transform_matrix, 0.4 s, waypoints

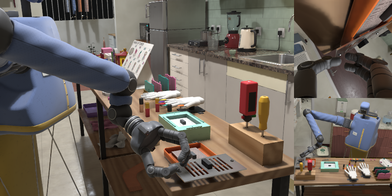R 806 -468 896, 81 -44 -39, 59 58 57, 8, tips 0 -16 158, 15 14 160, -15 14 160. Base. Camera 950 -1260 1300, -27 93 -25, 96 27 -4
matrix: 0.023 0.590 0.807 0.806 0.687 0.577 -0.441 -0.468 -0.726 0.565 -0.391 0.896; gripper: 0.008; thumb: 0.000 -0.016 0.158; index: 0.015 0.014 0.160; middle: -0.015 0.014 0.160
base: 0.000 0.000 0.000

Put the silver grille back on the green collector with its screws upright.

matrix: -0.198 0.733 0.651 0.826 0.785 0.516 -0.342 -0.456 -0.587 0.443 -0.677 0.962; gripper: 0.007
